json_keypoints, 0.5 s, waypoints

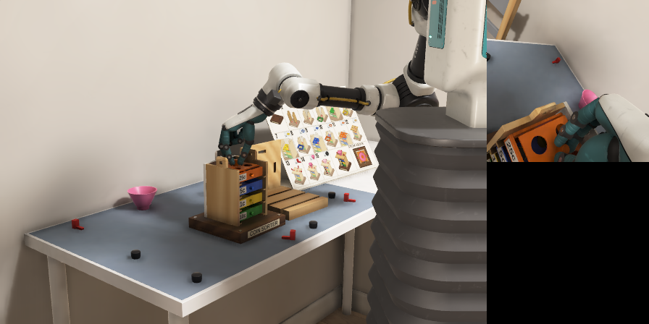R 416 -388 170, 6 0 -100, 99 -11 6, 4, tips 15 38 125, 24 56 126, 7 57 126, -10 42 60, -22 40 54. Base. Camera 380 1018 516, 1 -97 -24, -100 -1 -1
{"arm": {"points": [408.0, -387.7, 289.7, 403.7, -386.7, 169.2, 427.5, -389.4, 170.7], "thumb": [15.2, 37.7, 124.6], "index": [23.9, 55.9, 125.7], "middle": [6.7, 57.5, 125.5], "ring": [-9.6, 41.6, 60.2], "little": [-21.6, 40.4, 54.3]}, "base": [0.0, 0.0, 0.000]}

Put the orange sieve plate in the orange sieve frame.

{"arm": {"points": [407.3, -381.3, 287.9, 404.6, -385.0, 167.5, 425.0, -387.3, 168.9], "thumb": [14.6, 43.6, 122.7], "index": [23.5, 54.3, 125.2], "middle": [6.5, 54.1, 124.4], "ring": [-9.7, 41.7, 60.2], "little": [-21.4, 40.4, 54.2]}, "base": [-0.6, -0.4, -0.001]}
